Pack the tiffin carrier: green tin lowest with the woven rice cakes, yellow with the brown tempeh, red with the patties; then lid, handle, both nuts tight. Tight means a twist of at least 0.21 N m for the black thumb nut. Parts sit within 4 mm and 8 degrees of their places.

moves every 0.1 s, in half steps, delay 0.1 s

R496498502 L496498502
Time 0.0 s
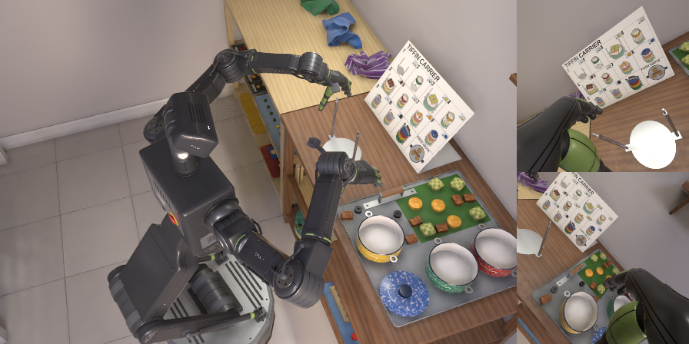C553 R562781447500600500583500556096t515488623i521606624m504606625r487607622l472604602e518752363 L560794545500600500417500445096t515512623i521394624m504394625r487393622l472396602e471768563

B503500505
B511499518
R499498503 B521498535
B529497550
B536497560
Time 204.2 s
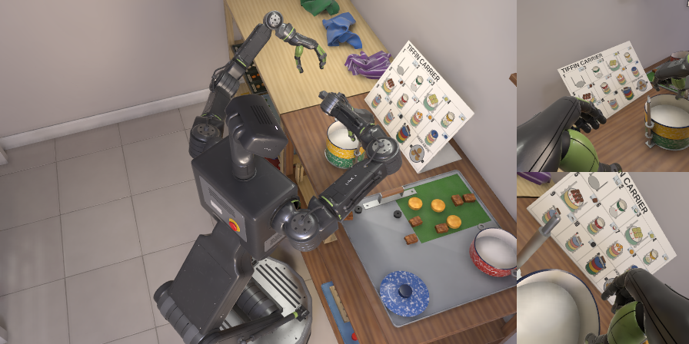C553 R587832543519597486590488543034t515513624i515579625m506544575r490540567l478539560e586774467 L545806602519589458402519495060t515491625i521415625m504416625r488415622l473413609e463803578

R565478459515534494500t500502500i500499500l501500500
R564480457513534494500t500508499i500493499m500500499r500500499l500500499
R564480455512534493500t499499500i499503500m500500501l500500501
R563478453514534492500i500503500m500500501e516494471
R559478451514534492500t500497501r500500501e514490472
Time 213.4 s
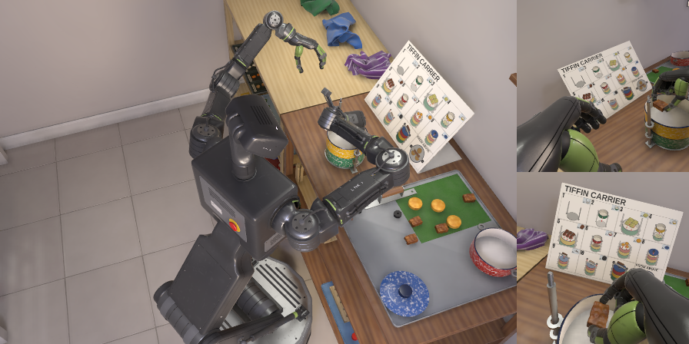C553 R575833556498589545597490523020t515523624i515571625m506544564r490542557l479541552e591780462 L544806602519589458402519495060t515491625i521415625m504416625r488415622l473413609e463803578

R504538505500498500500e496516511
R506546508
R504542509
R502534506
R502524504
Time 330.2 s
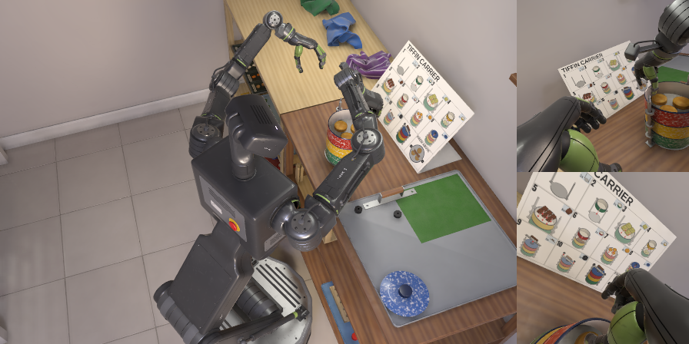C553 R591825561501600498599500515036t515512624i515582625m506543574r490541566l479540559e576776479 L544806602519589458402519495060t515491625i521415625m504416625r488415622l473413609e463803578

R502526506t500499500i500501500e493532509
R502526499502500499500e499530507
R501520497e499520503
R498516496
hold
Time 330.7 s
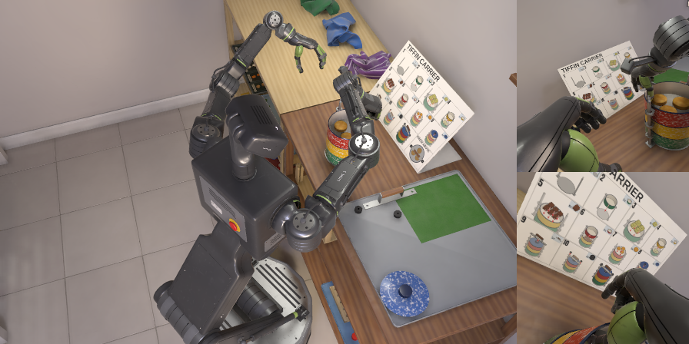C553 R592832563502600499599499514037t515511624i515583625m506543575r490540566l479539560e574784481 L544806602519589458402519495060t515491625i521415625m504416625r488415622l473413609e463803578

R499500494
R499500492
R499500492
hold
hold
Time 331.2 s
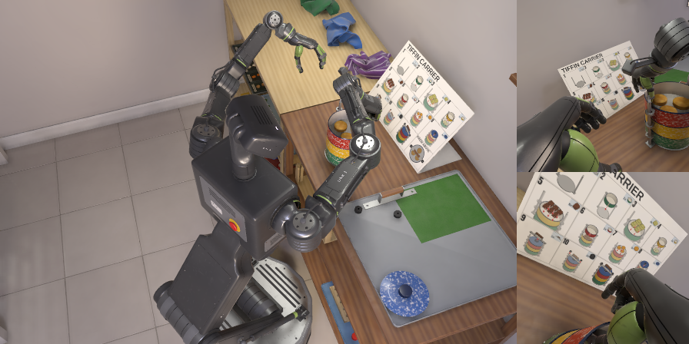C553 R592833562502600499599499515037t515511624i515583625m506543575r490540566l479539560e575784481 L544806602519589458402519495060t515491625i521415625m504416625r488415622l473413609e463803578

hold
R498496496
R498494496
R498492494
R499492494
R501494493
hold
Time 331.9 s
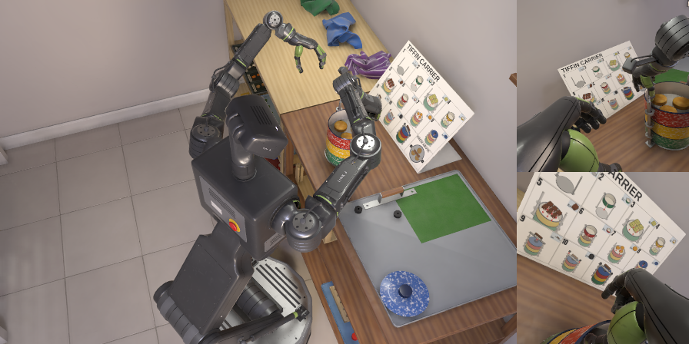C553 R592832562502600499599499514037t515511624i515583625m506543575r490540566l479539560e575784480 L544806602519589458402519495060t515491625i521415625m504416625r488415622l473413609e463803578

R499498494
hold
hold
hold
R499486498
R499472498
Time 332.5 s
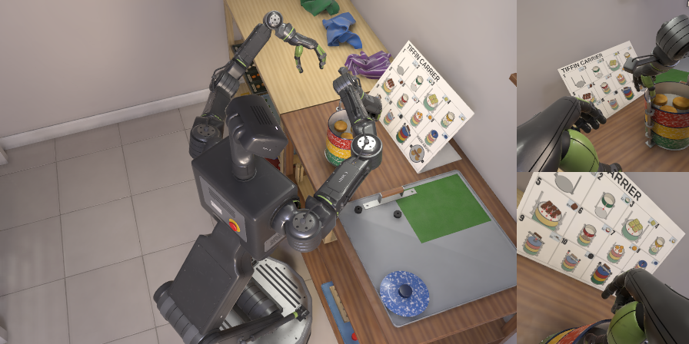C553 R592832561502600499599499514037t515511624i515583625m506543575r490540566l479539560e576784480 L544806602519589458402519495060t515491625i521415625m504416625r488415622l473413609e463803578

R498454496
R499444492
R499432492
R499432492
R498444494
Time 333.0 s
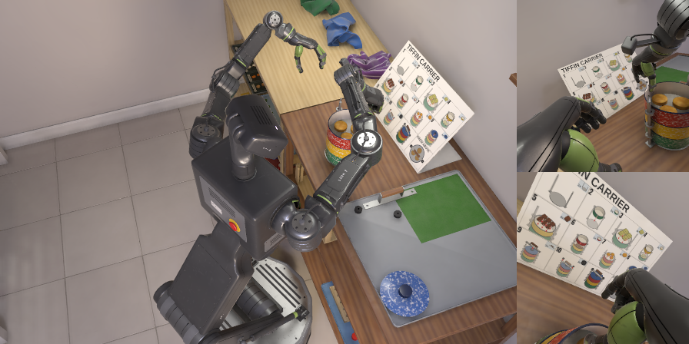C553 R592820561502600499599498514037t515511624i515583625m506543575r490540566l479539560e575778480 L544806602519589458402519495060t515491625i521415625m504416625r488415622l473413609e463803578

R498464496
R501482497
hold
hold
hold
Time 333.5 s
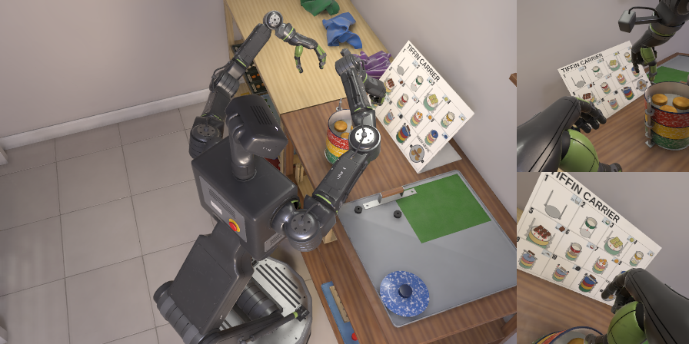C553 R592811561502600499599498514037t515511624i515583625m506543575r490540566l479539560e573774480 L544806602519589458402519495060t515491625i521415625m504416625r488415622l473413609e463803578

hold
Rt500498501i501503501m500500504
Rt500491501i503511501m499504521
Rt500487501i505515501m499527543
Rt501485499i506519498m500552544
Rt500486498i506512498m501552527
Rt500490497
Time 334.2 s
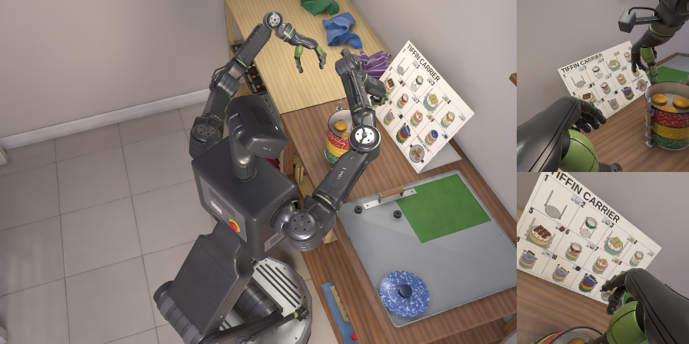C553 R592811561502600499599498514070t515498625i520599626m505567618r490540566l479539560e573774480 L544806602519589458402519495060t515491625i521415625m504416625r488415622l473413609e463803578

Rt500494498m501516499
Rm500509500
Rt500499500m500506500
hold
R501498491t500515502i500490501m500490500
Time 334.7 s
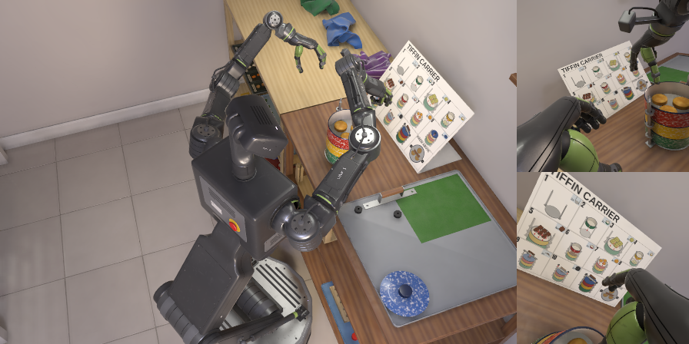C553 R592811561502600499599498514096t515488623i524605624m506606625r490540566l479539560e573774480 L544806602519589458402519495060t515491625i521415625m504416625r488415622l473413609e463803578

R503500477500498500500t500517502i500486501m500488500
R509504459500496500500t500515501i500487500m500488500e541496463
R515510435501494502500t500510500i500489500m500488500e561496444
R520514415501494502500t500504500i500490500m500488500
R523518401500492500500t500506500i500495500m500490500
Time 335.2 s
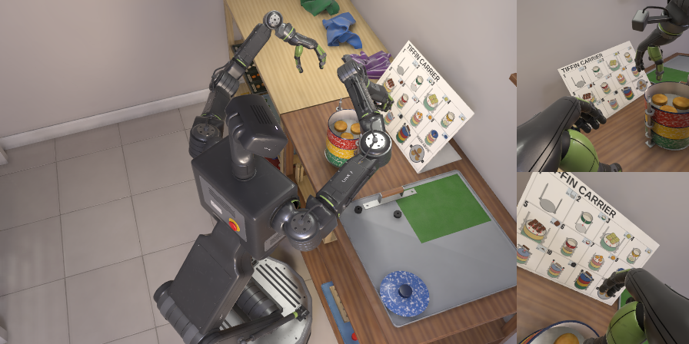C553 R593813553502600499599498517069t515506625i524589625m506591625r490540566l479539560e582773472 L544806602519589458402519495060t515491625i521415625m504416625r488415622l473413609e463803578

R521518397500492500500i500496500m500495500
R521516393499492503500t500503500m500498500
R521516393499492503500t500499500i500499500e547508401
R520516394498492501500t500504500i500497500m500497500r500500498l500500498
R519514392498492501500t500500499i500499500m500499500r500500499l500500499
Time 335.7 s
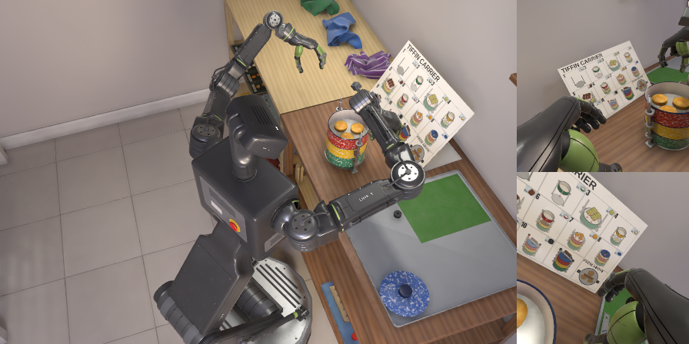C553 R600818526502600500597498524056t515511625i524582626m506582625r490540566l479539560e599776446 L544806602519589458402519495060t515491625i521415625m504416625r488415622l473413609e463803578

R517512393499492503500t500505499i500497499m500497499r500500499l500500499
R515510393499490503500t500499500i500501500m500501500r500500501l500500501
R513510394499490503500
R513510392498492501500e497514382
R512510390500492500500e485516380
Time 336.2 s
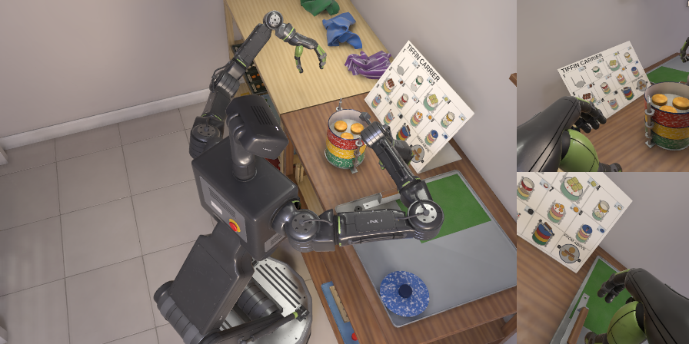C553 R605821498501600500595499532053t515513624i524581625m506580625r490540566l478539559e605781415 L544806602519589458402519495060t515491625i521415625m504416625r488415622l473413609e463803578

R510508391501492502500e474518378
R509508394499492503500
R509508394499492503500
R509506394500492500500
R508506392500492500500
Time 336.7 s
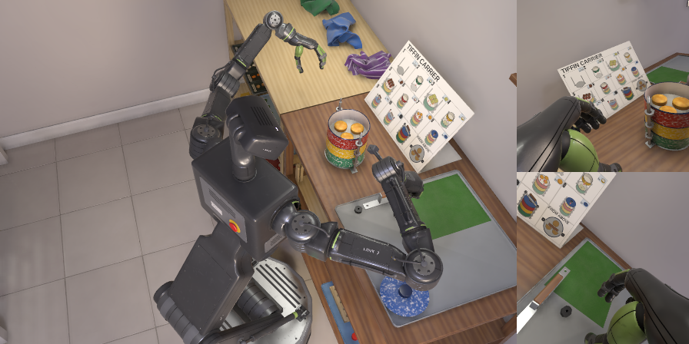C553 R608824469501600500592499539054t515512625i524581626m506581625r490540566l478539560e596786382 L545806602519589458402519495060t515491625i521415625m504416625r488415622l473413609e463803578

R506508393501490502500
R507510395501490502500
R505512395500492500500
R501516395500492500500
R493526398501492502500e383530435
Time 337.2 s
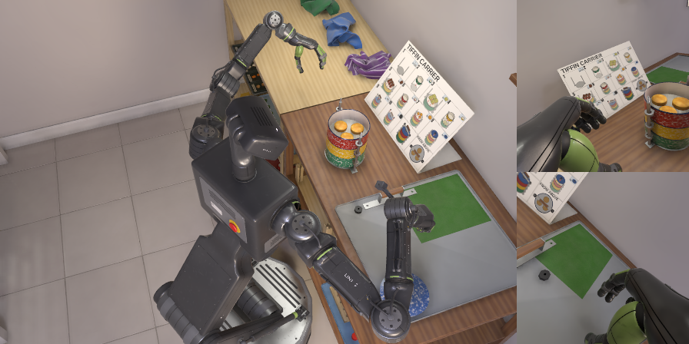C553 R611827440501600500588499547054t515512625i524581626m506581625r490540566l478539560e572794354 L545806602519589458402519495060t515491625i521415625m504416625r488415622l473413609e464803578

R486536402501492502500e383532450
R478546409500490500500e381526462
R474554415500490500500e387522475
R476554430500492500500
R482554447
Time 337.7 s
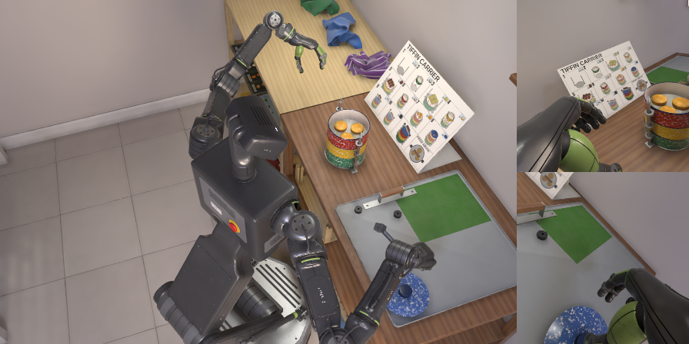C553 R608838414500600501584499554054t515512625i524581626m506581625r490540566l478539560e540801341 L545806602519589458402519495060t515491625i521415625m504416625r488415622l473413609e464803578

R489544470
R495530489
R499514498
hold
R498498501500498500500
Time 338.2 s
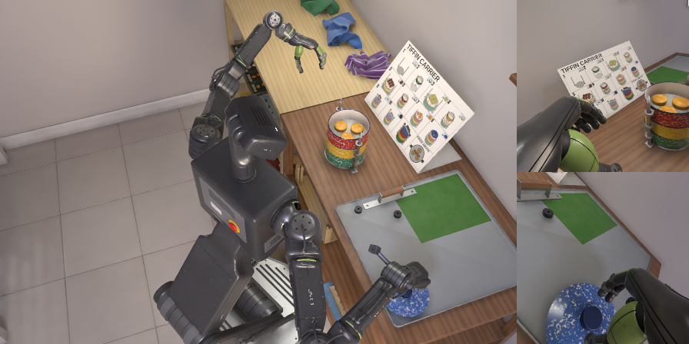C553 R605848407500600500583500555054t515512625i524581626m506581625r490540566l478539560e530802340 L544806602519589458402519495060t515491625i521415625m504416625r488415622l473413609e464803578

hold
R500498500500500500500
R500498500
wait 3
R499498503
hold
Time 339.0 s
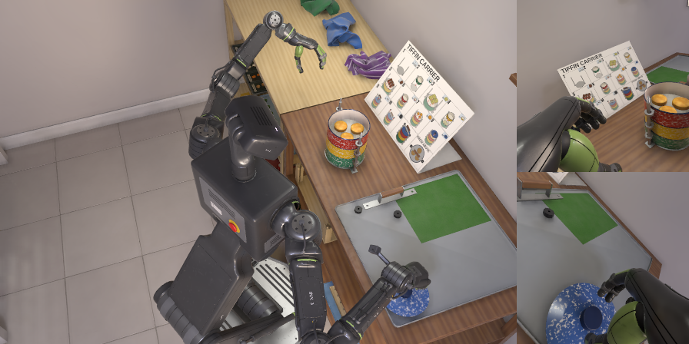C553 R605848407500600500583500556054t515512625i524581626m506581625r490540566l478539560e530801340 L544806602519589458402519495060t515491625i521415625m504416625r488415622l473413609e464803578

R499498503
hold
hold
R505508496
R512518493t500505500i500495500m500495500e504506500
R512532493i500497500m500497500e508510503
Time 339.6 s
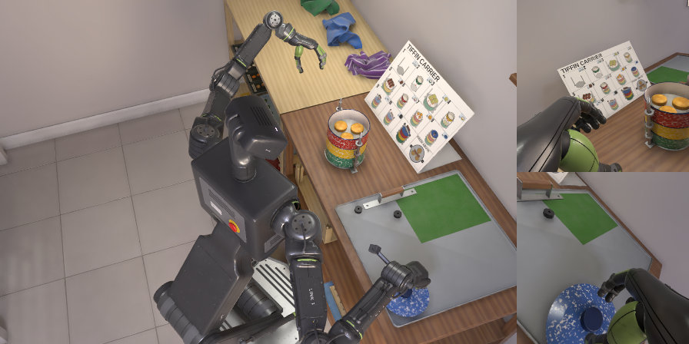C553 R606849407500600500583500556054t515512625i524581626m506581625r490540566l478539560e531801340 L544806602519589458402519495060t515491625i521415625m504416625r488415622l473413609e464803578

R510540493i500496500m500496500e508510503
R506534498t500506499i500497499m500497499l501500499
R502524499t500512498i499493499m500493498r500500497l501500497
R497514499t500504500i500495500m500495500r499500500l501500500
R497508499t500497501r500500501l500500501
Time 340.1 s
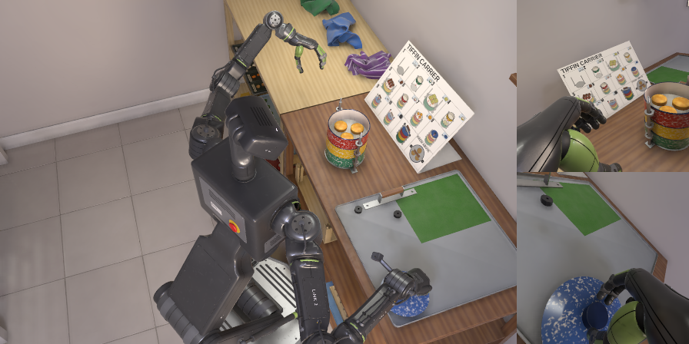C553 R608858406500600500583500556039t515521624i524575625m506574624r490540565l479539559e532803340 L545806602519589458402519495060t515491625i521415625m504416625r488415622l473413609e464803578

Rt500501500i500499500m500500501
Rt501511498i499496499m500497499r500501498l500500499
Rt501520495i499493498m500493497r500500497l500500497
Rt501519495i499492498m500492497r500500497l501500497
R498494501t501520495i499489498m500490497r500500497l501500497
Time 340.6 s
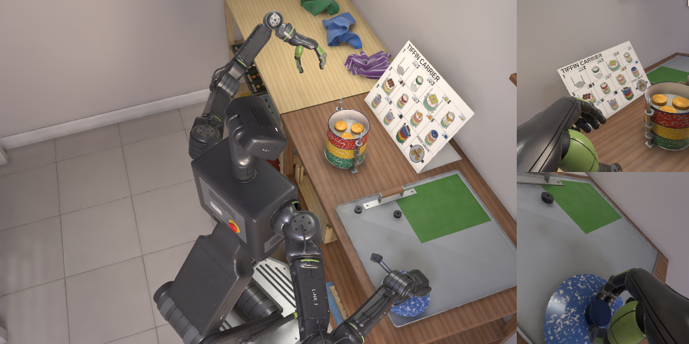C553 R608859405500600500583500556033t515524624i523572625m506572625r490540564l479539557e532803340 L545806602519589458402519495060t515491625i521415625m504416625r488415622l473413609e464803578

R499480503t501519495r500500497
R501462508r500500497l500500498
R501444528r500500497l500500498e526498504
R504430550e548496505
R507428571500502500500t502519495r500501497l500501498e575492512
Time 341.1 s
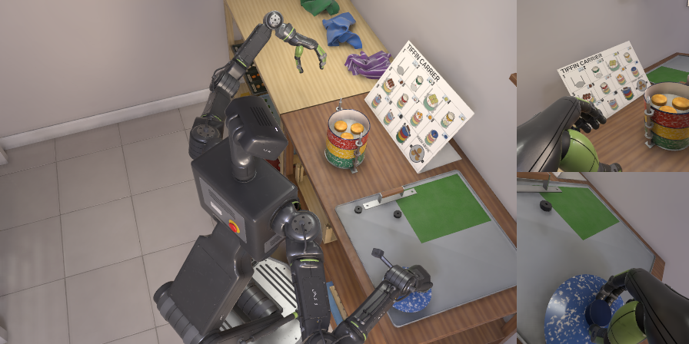C553 R608852408500600500583500556032t515524624i523572625m506571625r490540560l479539554e534802340 L545806601519589458402519495060t515491625i521415625m504416625r488415622l473413609e464803578

R507432586e596490520
R507434593500502500500
R506434591r499501499l500501499
R505434592499502498500
R502436591
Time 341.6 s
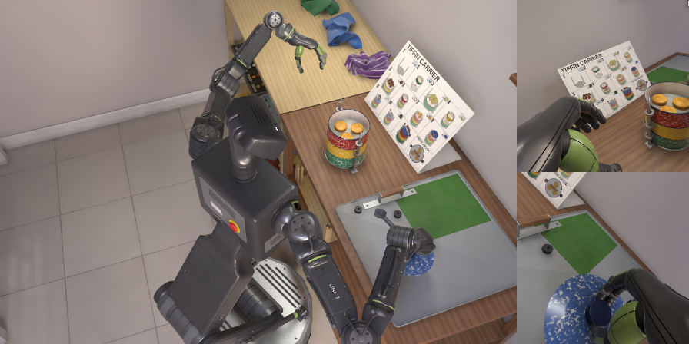C553 R610834430500600501584500555032t515524624i523572625m506571625r490541557l478541552e559798347 L545806602519589458402519495060t515491625i521415625m504416625r488415622l473413609e464803578

R496438593500502500500r500501499l500501499
R489442596500502500500
R483446597
R476450597500502500500
R470454598e567450606
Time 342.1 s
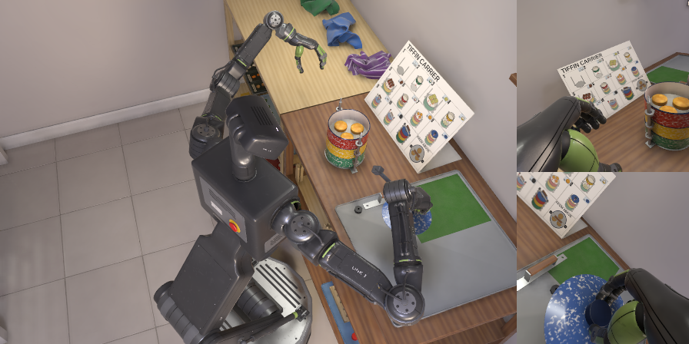C553 R608819456500600500585500553032t515524624i523572625m506571625r490542556l478542551e587788367 L545806602519589458402518495060t515491625i521415625m504416625r488415622l473413609e464803578

R465458600
R461462597499502498500
R457466597
R454468596502502499500
R454468596502502499500e510456615
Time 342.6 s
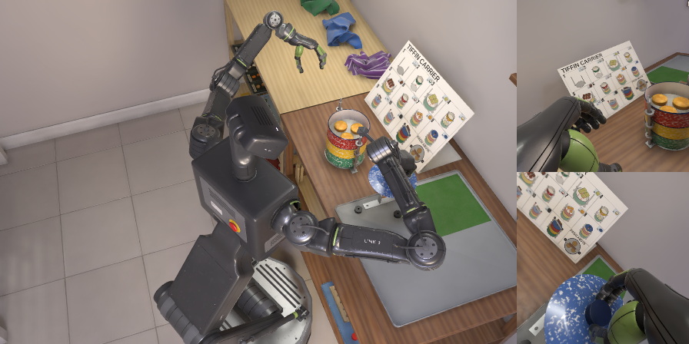C553 R597808486500600500586500552032t515524624i523572625m506571625r490542556l478542551e602773404 L545806602519589458402519495060t515491625i521415625m504416625r488415622l473413609e463803578

R454468596e499454614
R454468596e488458614
R456470595500502500500e481466613
R456472595e473470610
R459478598502502499500e467476606
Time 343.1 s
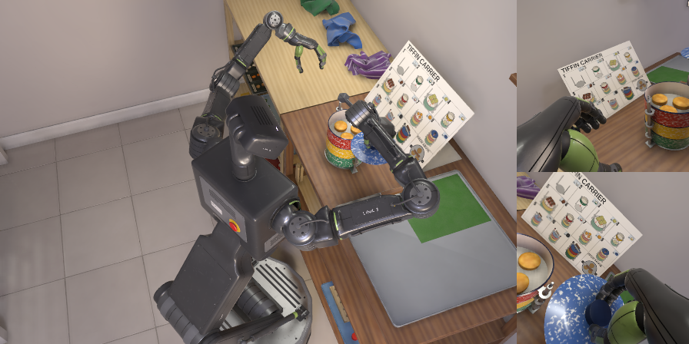C553 R586801510500600500586501550032t515524624i523572625m506571625r490542556l478542551e600764428 L544806602519589458402519495060t515491625i521415625m504416625r488415622l473413609e463803578

R463486601e461486602
R468498603502502499500e458496599
R474512601e455504593
R480524591
R486534578502502499500
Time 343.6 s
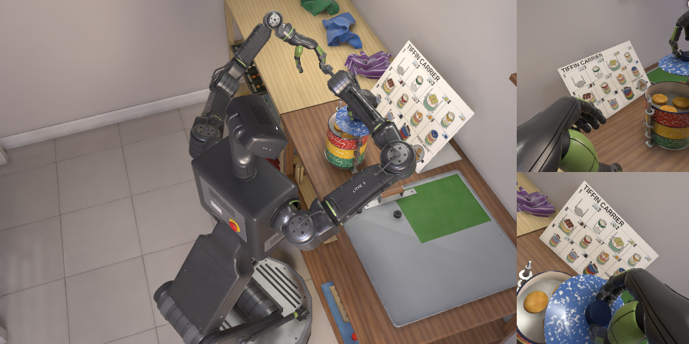C553 R576799538500600499587501549032t515524624i523572625m506571625r490542556l478542551e589761456 L544806602519589458402519495060t515491625i521415625m504416625r488415622l473413609e463803578

R493548549
R497560519
R501554502
R503536497
R502516495
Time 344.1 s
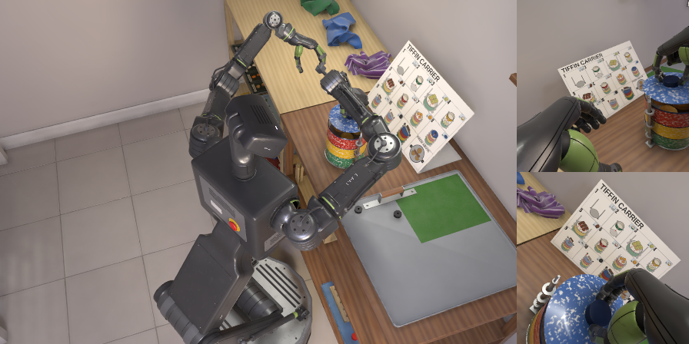C553 R573813550500600500588500548032t515524624i523572625m506571625r490542556l478542551e585768467 L544806602519589458402519495060t515491625i521415625m504416625r488415622l473413609e463803578

R498504496
hold
hold
hold
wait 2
R499496494
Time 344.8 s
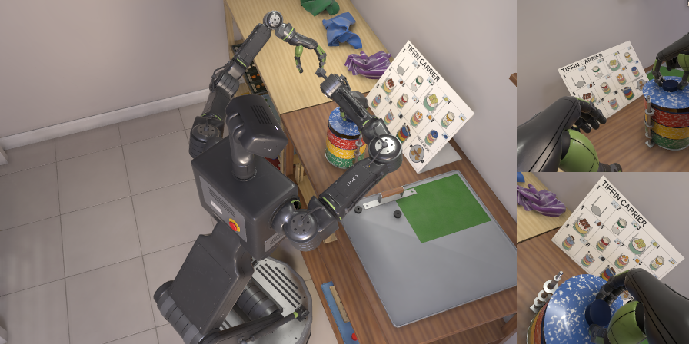C553 R574815550500600500588500548032t515524624i523572625m506571625r490542556l478542551e585769467 L544806602519589458402519495060t515491625i521415625m504416625r488415622l473413609e463803578

R501496493
Rt503519495r500501500
hold
hold
R498502494503500501500
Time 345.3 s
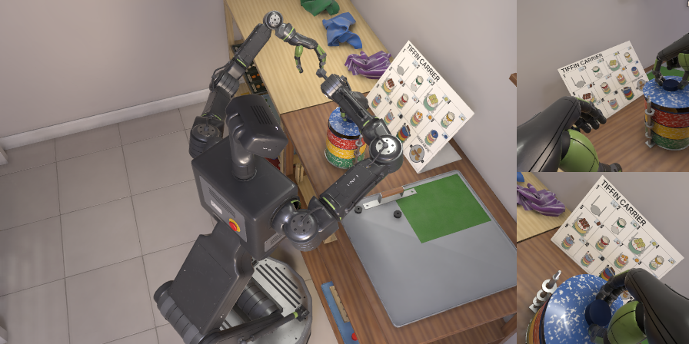C553 R574815549500600500588500548032t516524624i523572625m506571625r490543556l478542551e586769466 L544806602519589458402519495060t515491625i521415625m504416625r488415622l473413609e463803578

R497508493505500502500
R499510494505500502500
R499510494
R500510496e501500497
R498508496
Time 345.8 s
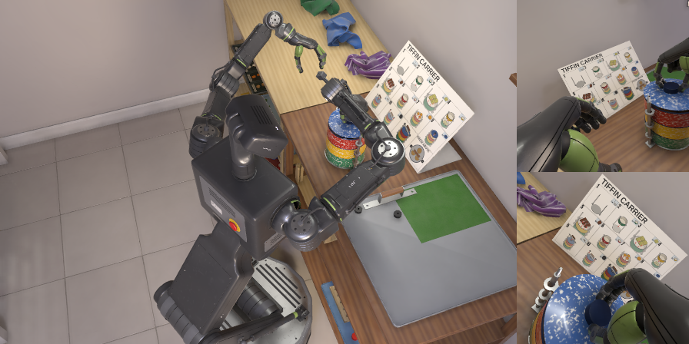C553 R574817549498600503588500548032t516524624i523572625m506571625r490543556l478542551e587771465 L544806602519589458402519495060t515491625i521415625m504416625r488415622l473413609e463803578

R499502498
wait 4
R500500496t500510498i500495499m500496499
Rt500501500i500499500m500499500
Rt500498500i500502500m500502500
Rt500496500i500504500m500504500
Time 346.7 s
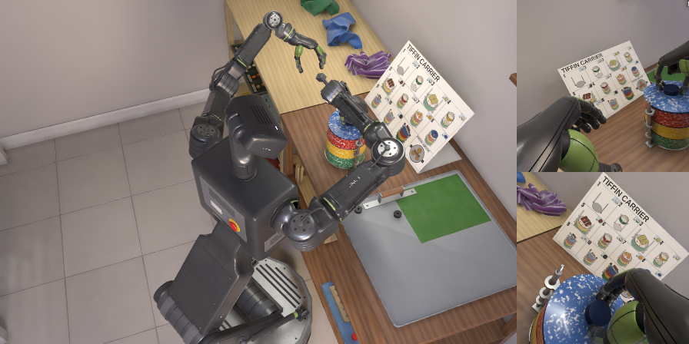C553 R574819549498600503588500548034t516523624i524572625m506572625r490543556l478542551e587771465 L544806602519589458402519495060t515491625i521415625m504416625r488415622l473413609e463803578

Rt500493500i500506500m500506500r500499502l500499501
Rt499493500i500505500r500500504l501498505
Rt499496500i500502500m500504500r500499503l500499503
Rr500498506l501498505
R499488498l501499504
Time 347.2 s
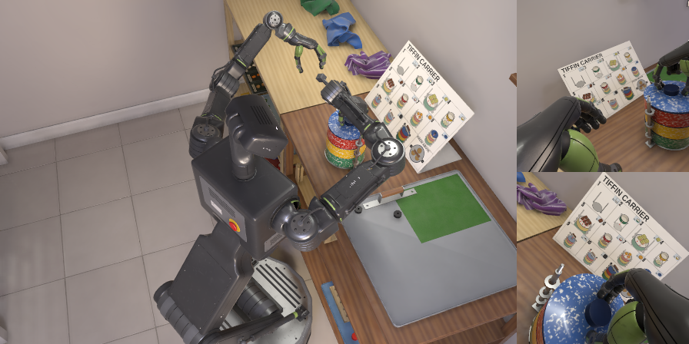C553 R574819549498600503588500548048t515515624i524578625m506578625r490542560l478541554e587771465 L544806602519589458402519495060t515491625i521415625m504416625r488415622l473413609e463803578

R499474498r500500503
R501456491503496501500t500503500i500499500m500499500r500500503l500500503
R507440480503490501500t500510500i500496500m500496500r500500501l500500501
R515446463500482500500t500502500i500499500m500499500r500499502l500500501
R522470445500472500500t500509499i499495500m500495500r500500499l500500499
